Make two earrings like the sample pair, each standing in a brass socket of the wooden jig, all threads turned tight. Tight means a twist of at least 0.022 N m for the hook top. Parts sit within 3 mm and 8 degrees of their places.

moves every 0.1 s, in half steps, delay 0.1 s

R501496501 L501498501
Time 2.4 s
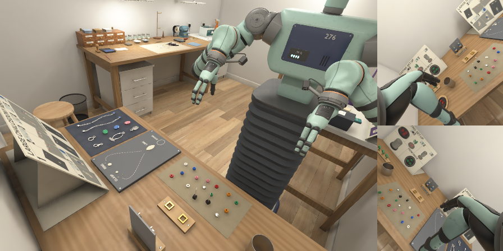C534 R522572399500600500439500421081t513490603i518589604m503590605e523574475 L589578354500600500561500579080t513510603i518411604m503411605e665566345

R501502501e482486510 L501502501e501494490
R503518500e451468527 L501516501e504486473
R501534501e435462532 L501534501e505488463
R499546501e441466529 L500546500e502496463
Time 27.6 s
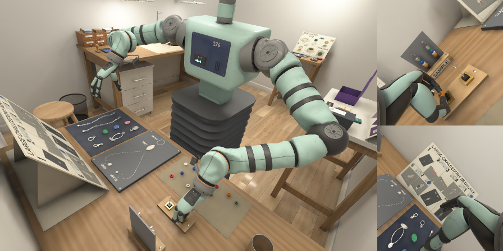C534 R430590426500600500431500428081t513490603i518589604m503590605e418559511 L511639329500600500569500573003t515473590i516451591m506462554e597568348

hold
hold
Lt500498499i500502499
L501498501500502500500t500501500i500501500
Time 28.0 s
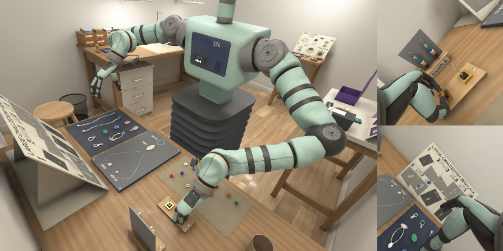C534 R430590426500600500431500428081t513490603i518589604m503590605e418559511 L511640329500600500569500573004t515473590i516451592m506462554e597569348

Li500499500
L501496501t500502500i500498500
Lt500502500i500497500
L500492500t500503500i500497500
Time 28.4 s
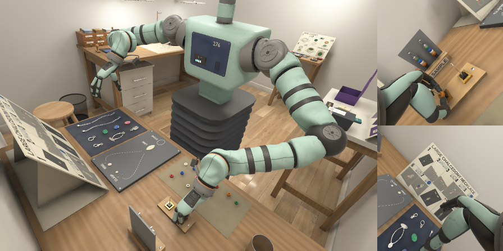C534 R430590426500600500431500428081t513490603i518589604m503590605e418559511 L511640329500600500569500572006t515475590i515450592m506462554e597569348

L500478500500498500500t499505500i499493500m500501503
L500458506t499503500m500501505
L505438524500504500500m500501506e511462489
L506432548500510500500m500500505e518458490
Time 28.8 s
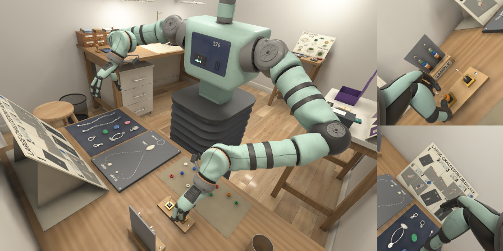C534 R430590426500600500431500428081t513490603i518589604m503590605e418559511 L511634330500600500569500572013t514479590i515443592m506463557e598566347

L509462579500518500500e517484500
L514502603500522500500m499500502e516512510
L514526609500524500500
L512534599503524500500
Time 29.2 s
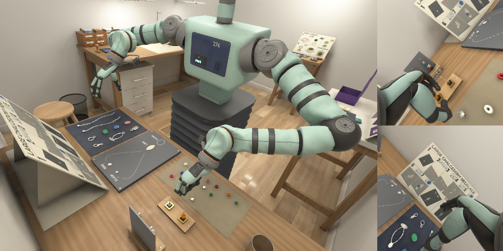C534 R430590426500600500431500428081t513490603i518589604m503590605e418559511 L513629348500600499578501562013t514479590i514442592m505463562e602563347

L509536571503516500500m500500501
L505530538500508500500
L503516517500504500500
hold
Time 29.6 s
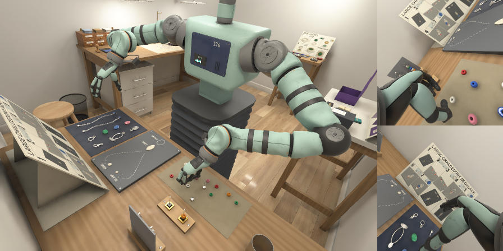C534 R430590426500600500431500428081t513490603i518589604m503590605e418559511 L515636360500600499584500554013t514479590i514442592m505464562e603570351

L500498503
hold
L501500501
L501516501
L500534500
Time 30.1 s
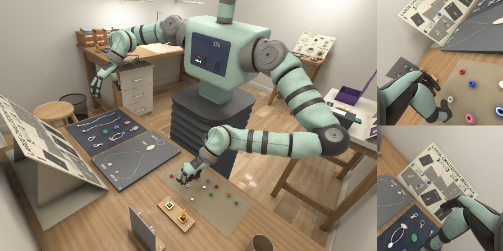C534 R430590426500600500431500428081t513490603i518589604m503590605e418559511 L515637361500600500585500553013t514479590i514442592m505464563e603571351

L501536499
L501528501
L501514501
L501504501
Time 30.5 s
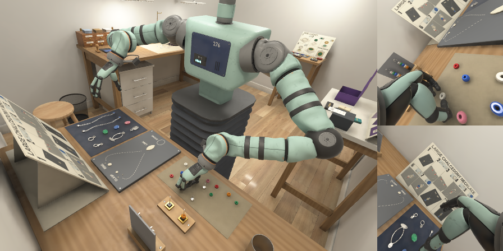C534 R430590426500600500431500428081t513490603i518589604m503590605e418559511 L515645361500600500585500553013t514479590i514442592m505464563e602576353

hold
hold
Lt500495500i500505500
hold
Lt501496500
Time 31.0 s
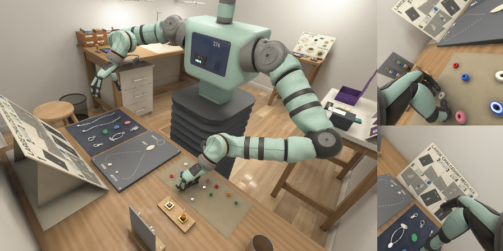C534 R430590426500600500431500428081t513490603i518589604m503590605e418559511 L514645361500600500585500553009t514476590i515445591m505464563e602576354

Lt501498500i501505500
Lt500498500i500505500
Li501505500
Lt500498500i501505500
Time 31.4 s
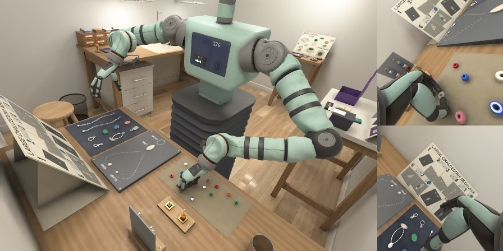C534 R430590426500600500431500428081t513490603i518589604m503590605e418559511 L514645361500600500585500553004t514474590i515450592m505464563e602576354

Lt500500499i500501499m500500499
Lt500498498i500502498m500500497
hold
L501488501t501497499i501503499m500500497
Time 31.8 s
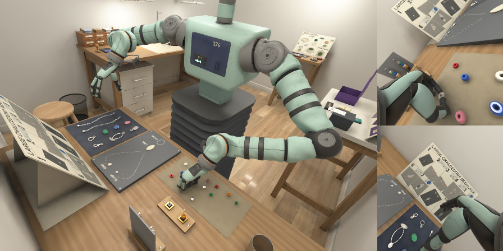C534 R430590426500600500431500428081t513490603i518589604m503590605e418559511 L515645361500600500585500553004t514474590i515451591m505463561e602576354

L501470501i500502500m500500497
L498450487500496500500
L497434463500492500500t500498500i500503499m500500498e497452475
L494434438500486500500e494444472
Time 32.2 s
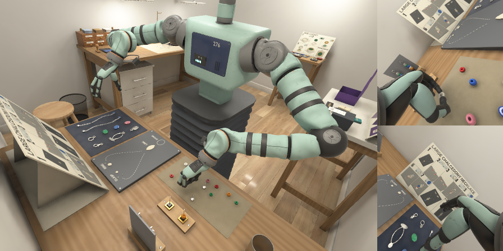C534 R430590426500600500431500428081t513490603i518589604m503590605e418559511 L514637358500600500583500555003t515474590i515451592m505463558e603573352

L492444417500480500500
L490458404500476500500
L489472400500476500500
L491486415500482500500t500496499m500500499
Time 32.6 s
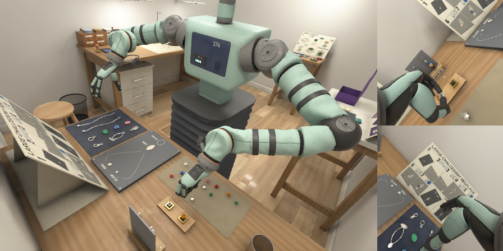C534 R430590426500600500431500428081t513490603i518589604m503590605e418559511 L512627339500600500574500567003t515474590i515451591m505463557e601562347

L495500448500488500500i500504499
L498506476i501504498m500499498
L500502492497498500500t500496499i501505498
hold
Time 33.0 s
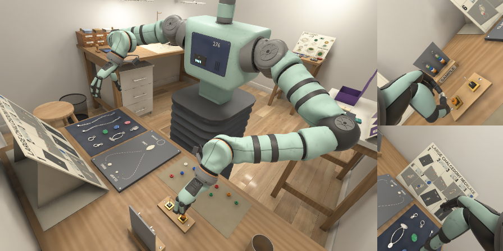C534 R430590426500600500431500428081t513490603i518589604m503590605e418559511 L511627329500600501569499573003t515473590i515451592m505463555e599561346

hold
hold
L500506503
L500514503
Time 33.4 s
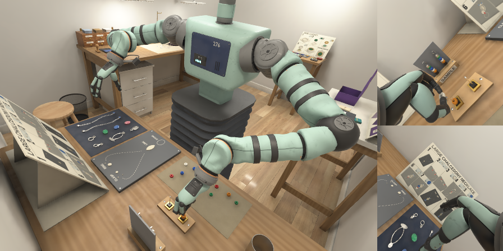C534 R430590426500600500431500428081t513490603i518589604m503590605e418559511 L511628329500600500568500573004t515474591i515452592m505462555e598562346

L500524503
L501530501
L501530501
L501526501
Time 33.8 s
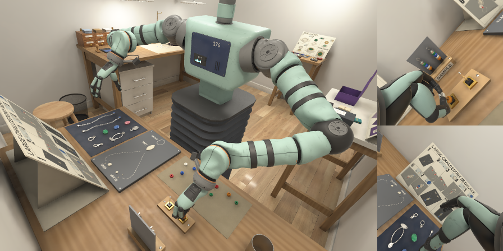C534 R430590426500600500431500428081t513490603i518589604m503590605e418559511 L511635329500600500568500573004t515474591i515452592m505462555e597566347

L501516501
hold
hold
Lt501497499i501503498
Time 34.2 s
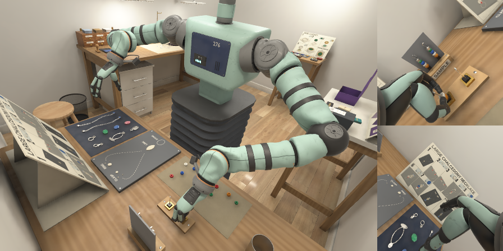C534 R430590426500600500431500428081t513490603i518589604m503590605e418559511 L511637329500600500568500573003t515474591i515452592m505462555e597567348

L501498501500498500500t500499500i500501500
Lt500501500i500499500
Lt500502500
L501496501t500502500i500498500
L501492501t500503500i500497500
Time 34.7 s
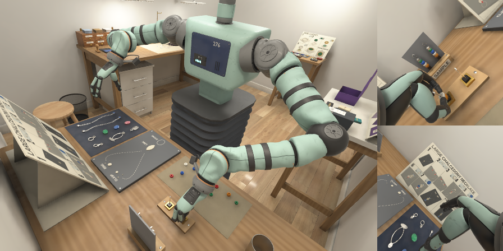C534 R430590426500600500431500428081t513490603i518589604m503590605e418559511 L511637329500600500568500574005t515475591i515451592m505462555e597568348

L501478501t499506500i499492499m500500501
L501462507500502500500t500504500m500501504
L499450533t500501500m500500505
L496448561m500500505e503482494
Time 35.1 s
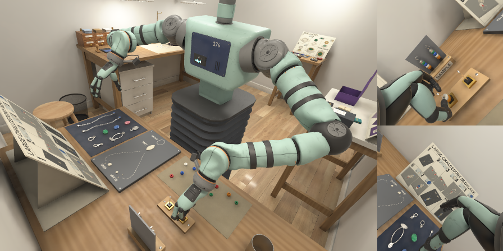C534 R430590426500600500431500428081t513490603i518589604m503590605e418559511 L511632330500600500568500573014t514480591i515443591m505463557e598564347

L497470586t500499500m500500504e496504499
L497494606e489532509
L494512612e480554517
L496522610m500500501e475564523
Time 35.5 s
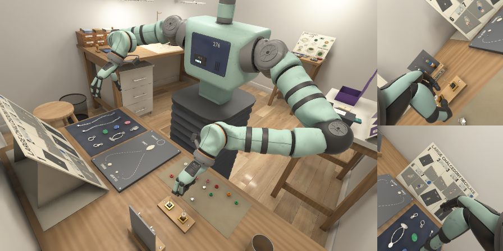C534 R430590426500600500431500428081t513490603i518589604m503590605e418558511 L510627350500600500568500573013t514479591i514442591m505463562e596570348

L497528606500498500500e473572530
L498528599e474570536
L498526571
L499524538
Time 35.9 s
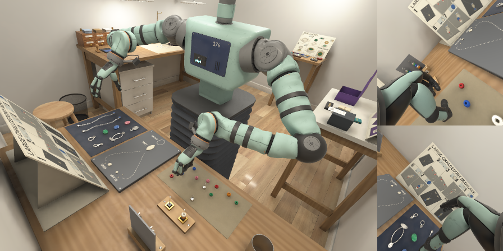C534 R430590426500600500431500428081t513490603i518589604m503590605e418559511 L509633372500600500568500574013t514479591i514442591m505463562e591584355

L502516516
hold
hold
hold
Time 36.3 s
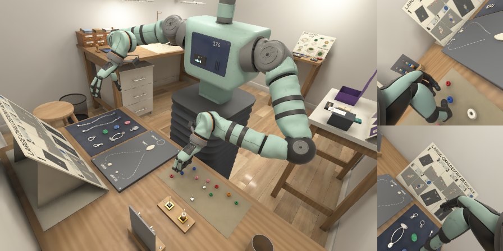C534 R430590426500600500431500428081t513490603i518589604m503590605e418559511 L509637375500600500568500574013t514479591i514442591m505463562e591586357

hold
L501516501
L500534500
L503536500
L503528500
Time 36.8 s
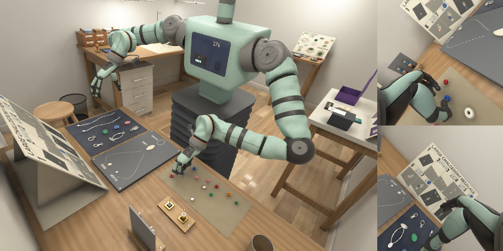C534 R430590426500600500431500428081t513490603i518589604m503590605e418559511 L509641375500600500568500574013t514479591i514442591m505463562e591587358

L501514501
hold
L501498501
hold
Lt500497500i500502501
Lt500495500i500505501
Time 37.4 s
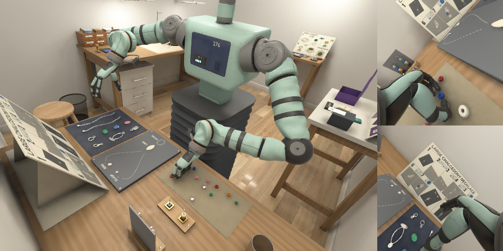C534 R430590426500600500431500428081t513490603i518589604m503590605e418559511 L509645375500600500568500574013t514479591i514442591m505463562e591588359

Li500505500
Li500505500
Lt500498500i501505500
Li500505500
